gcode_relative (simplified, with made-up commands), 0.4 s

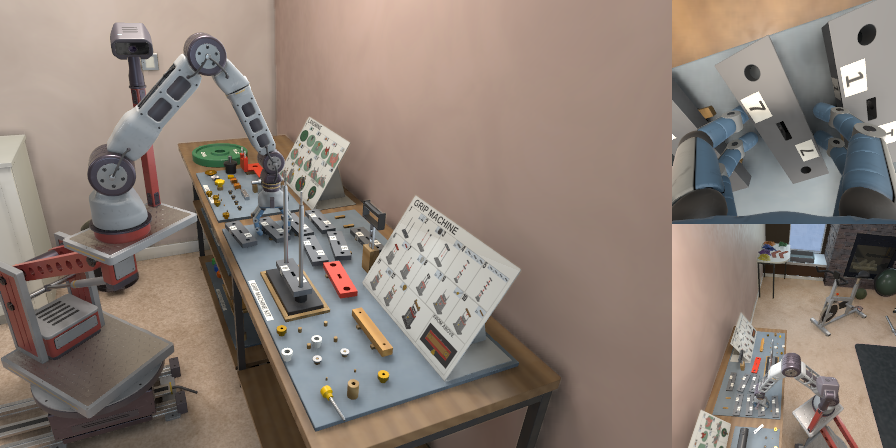R 575 366 30, 0 0 -100, 80 61 0, 68, tips 19 -43 147, 18 41 147, -18 44 147, -18 -41 146. Base. Camera 1455 -861 798, -41 80 -44, 88 47 4

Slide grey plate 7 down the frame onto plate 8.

G91 G1 X0.0 Y0.0 Z0.0 A0.0 B0.0 C0.0 S62.0
M100 (thumb) 0.0 -3.1 0.1
M100 (index) 0.0 -5.5 0.0
M100 (middle) 0.0 2.6 0.0
M100 (ring) 0.0 5.8 0.0
